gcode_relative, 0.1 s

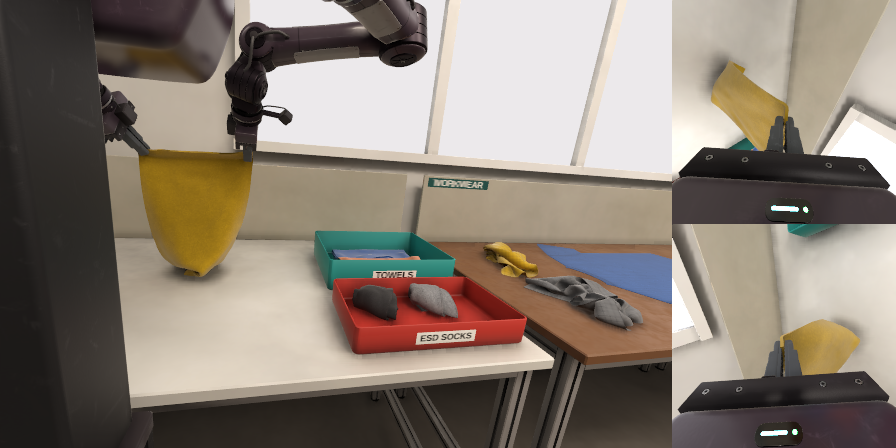R 502 -132 1164, 69 4 -72, -72 1 -69, 3. L 503 117 1163, 65 -35 -67, 72 -1 70, 3. Base. Camera -341 -193 1191, 95 -21 -23, -20 -98 7

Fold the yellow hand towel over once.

T1 G91 G1 X12.2 Y-0.1 Z10.9 A0.0 B-1.1 C0.0 S0.0
T2 G91 G1 X12.7 Y-0.3 Z11.0 A0.0 B-1.2 C-0.1 S0.0
